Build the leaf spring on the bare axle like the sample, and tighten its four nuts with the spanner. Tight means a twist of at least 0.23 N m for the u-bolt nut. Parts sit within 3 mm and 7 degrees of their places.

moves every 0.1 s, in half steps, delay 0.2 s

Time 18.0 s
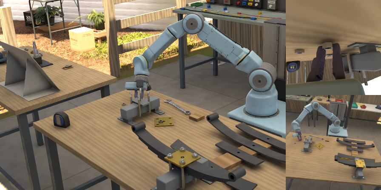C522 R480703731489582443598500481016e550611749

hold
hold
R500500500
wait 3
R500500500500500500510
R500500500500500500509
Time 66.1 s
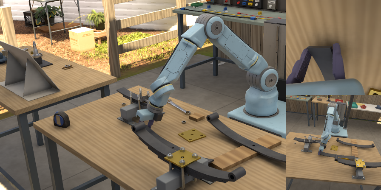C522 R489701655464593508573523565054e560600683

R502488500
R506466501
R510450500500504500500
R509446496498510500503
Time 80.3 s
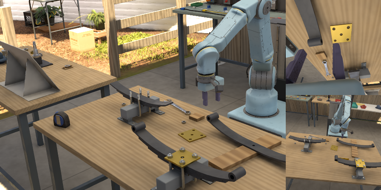C522 R553666625500600500419500442056e609580675

R577502433
R577504433
R570514441500502498500
R560530447
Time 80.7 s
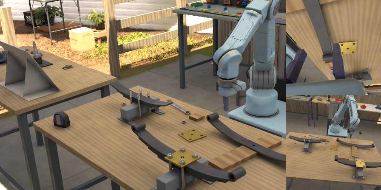C522 R572666608500600500418500443056e615582670

R544548461
R533562472
R519572483
R508578492
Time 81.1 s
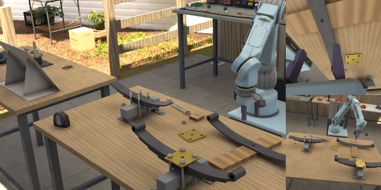C522 R582675599500600500417501443056e618586662

R501564498
R500546502
R500522502
hold
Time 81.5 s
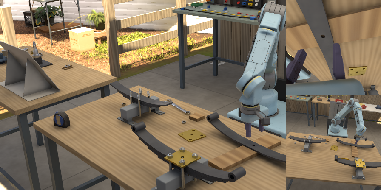C522 R583688598500600500418500443056e617590655

R500500500
hold
hold
R498512500
R499526502
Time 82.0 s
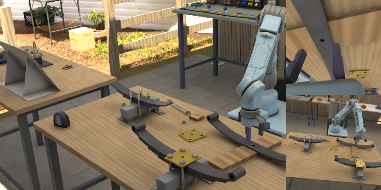C522 R584690598501600500418500443056e617591655

R499536502500502502500
R501536504
R503532503
R503522503
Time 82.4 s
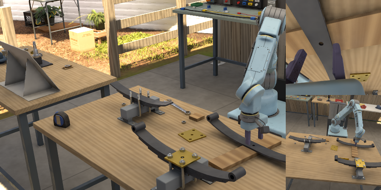C522 R583697599500600500417500444056e617593652

R503510503
R502504501
hold
R500500500500500500460
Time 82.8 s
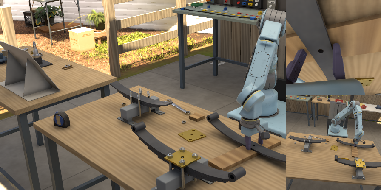C522 R584700600500600500417500444056e617594651

R500500500498500500460
R500500500498500500460
R500500500500500500460
R498500500500500500490
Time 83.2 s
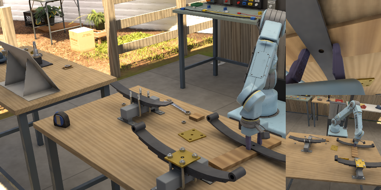C522 R584700600500600500417499444044e617594651

R500500500500500500490
R500500500500500500490
R500484500
R498464500
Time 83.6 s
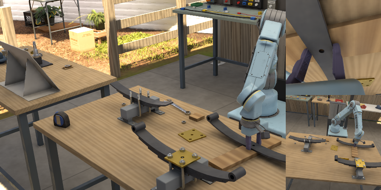C522 R584700600500600500417500444044e617594651

R500450500
R502444500
R500460500
hold
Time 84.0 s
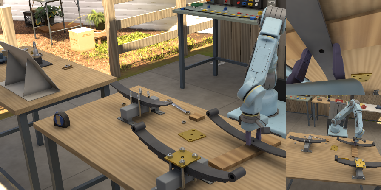C522 R584692599499600500417499444044e618591654

R500492500
hold
R502490501501500498500
R500472500
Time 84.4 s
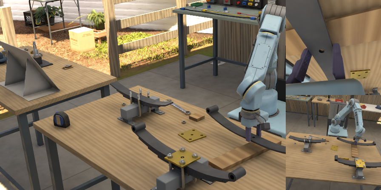C522 R584691599499600499417499444044e618590655

R500448500
R497422505
R494406508
R481408517
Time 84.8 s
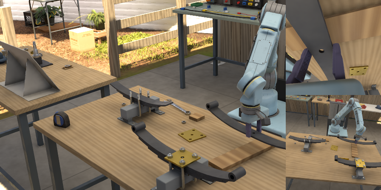C522 R583680600499600500417499444044e619587659

R469422526
R454444539
R440460551500498498500
R430476561
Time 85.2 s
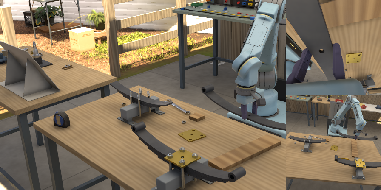C522 R576667606500600499418499443044e617582668

R421486567
R420492572
R420492572504500499500
R420492572
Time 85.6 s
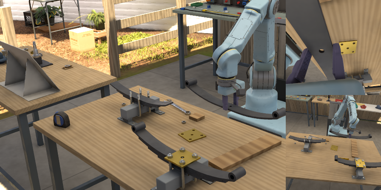C522 R559665621500600499419499442044e611580675

R418492572502500500500
R418492572502500500500
R418492572502500500500
R420492570
